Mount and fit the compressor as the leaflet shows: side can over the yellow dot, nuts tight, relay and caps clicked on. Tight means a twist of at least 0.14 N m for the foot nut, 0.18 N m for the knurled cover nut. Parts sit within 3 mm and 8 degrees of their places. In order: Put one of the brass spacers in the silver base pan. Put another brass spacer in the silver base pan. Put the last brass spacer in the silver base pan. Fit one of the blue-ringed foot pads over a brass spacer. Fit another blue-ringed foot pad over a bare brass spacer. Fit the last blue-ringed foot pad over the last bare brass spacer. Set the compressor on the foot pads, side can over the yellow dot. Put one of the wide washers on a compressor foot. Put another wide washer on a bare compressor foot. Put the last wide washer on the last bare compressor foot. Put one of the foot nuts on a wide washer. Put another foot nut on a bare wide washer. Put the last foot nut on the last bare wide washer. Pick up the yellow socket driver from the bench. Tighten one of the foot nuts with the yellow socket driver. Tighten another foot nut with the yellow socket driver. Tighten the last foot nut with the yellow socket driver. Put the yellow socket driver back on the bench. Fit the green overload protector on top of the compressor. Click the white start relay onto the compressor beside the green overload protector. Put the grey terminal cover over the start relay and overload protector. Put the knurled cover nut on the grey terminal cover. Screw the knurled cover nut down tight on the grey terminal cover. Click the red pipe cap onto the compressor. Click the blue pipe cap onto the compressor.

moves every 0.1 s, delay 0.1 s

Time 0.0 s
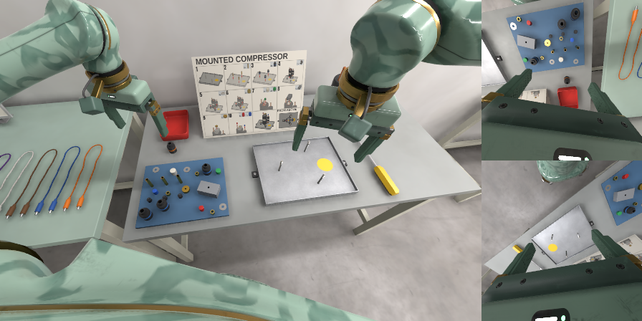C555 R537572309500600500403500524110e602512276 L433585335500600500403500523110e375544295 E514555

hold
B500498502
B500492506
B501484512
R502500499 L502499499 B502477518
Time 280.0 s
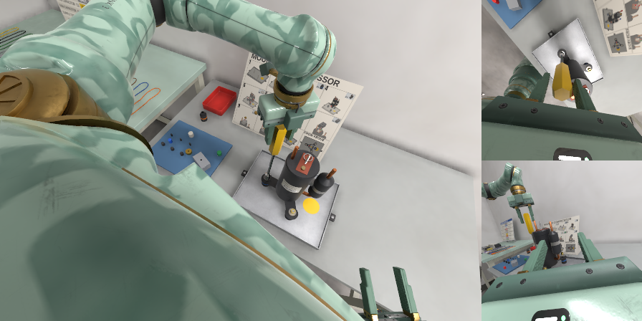C559 R569608254499474597600500501060e522597152 L519593324500600499596500526045e453529355 E544559

L500500500500445501500
L500500500500444500500
L500499500500445500500
L499499500500445500500
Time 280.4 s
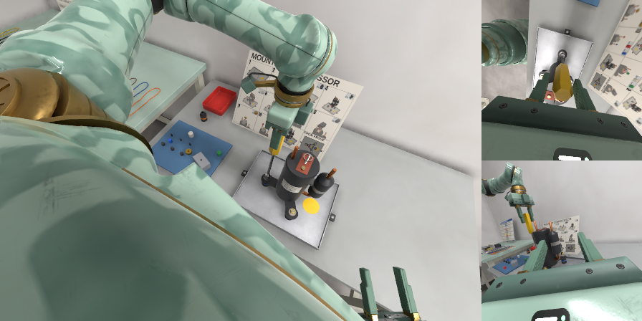C559 R569608254499474597600500501060e521597152 L519593324500600500538500592045e454525355 E544559

L500500499500445500500
L500500499500445500500
L500499500500445501500
L499499500500445501500
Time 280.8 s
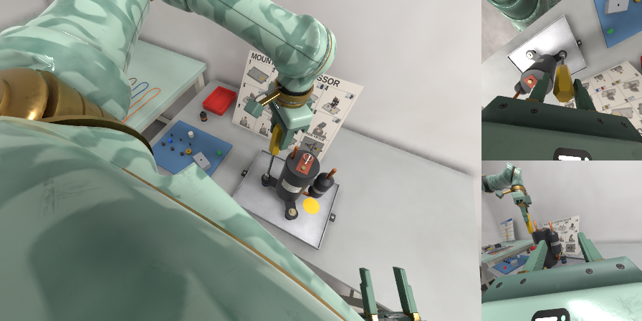C559 R569608254499474597600500501060e521597152 L519593324500600500460500592045e455519354 E544559

L499500500500456500500
L500500500500478500500
L500499500500494500500
hold
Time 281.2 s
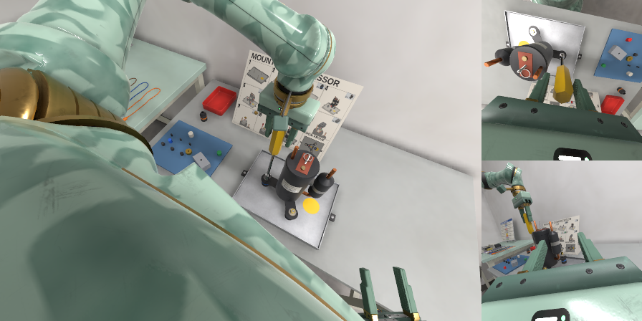C559 R569608254499474597600500501060e522597152 L519593324500600499416500554045e456515353 E544559

hold
L500500500500501500497
hold
L500500500500500500497
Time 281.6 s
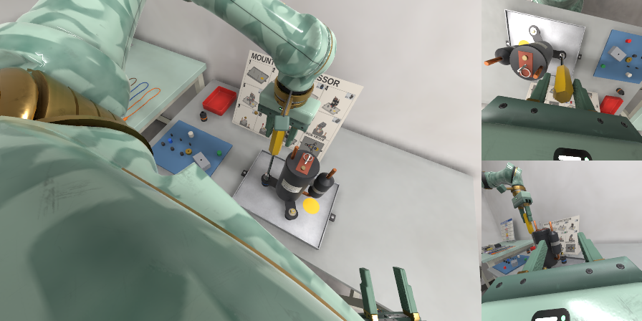C559 R569608254499474597600500501060e522597152 L519593324500600499416500554042e456515353 E544559

hold
L499500499500500500497
hold
L500499500500500500497
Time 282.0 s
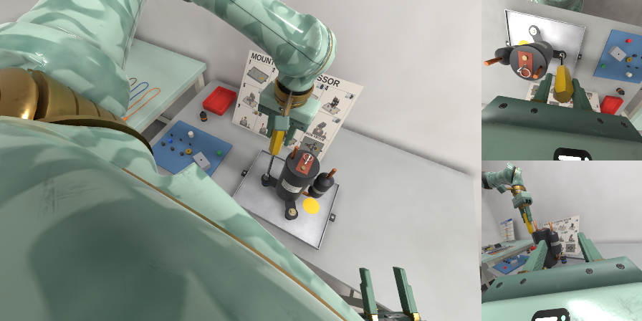C559 R569608254499474597600500501060e521597152 L519593324500600499416500554036e456515353 E544559

hold
L500500500500500500497
hold
L500500500500500500497
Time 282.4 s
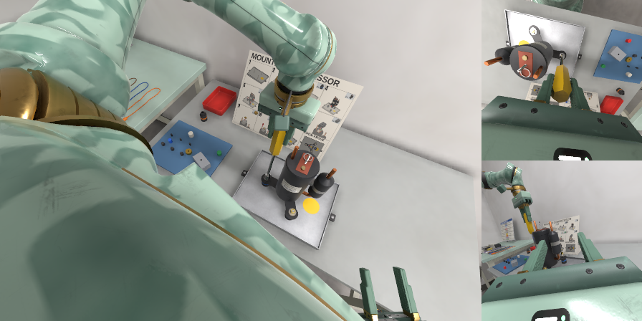C559 R569608254499474597600500501060e521597152 L519593324500600499416500554030e456515353 E544559

hold
L500499499500500500497
hold
L500499499500500500497
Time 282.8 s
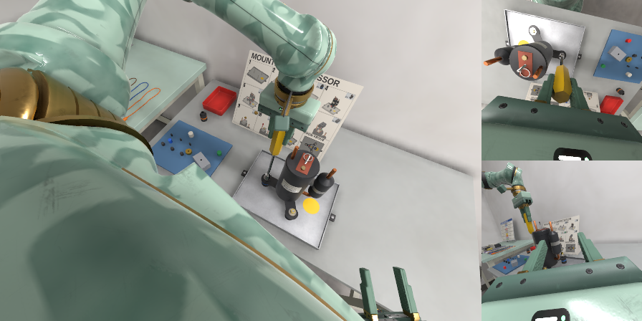C559 R569608254499474597600500501060e521597152 L519593324499600500416500554029e456515353 E544559

hold
L500499500500504499500
L500499500500522499500
L500499500499543500500
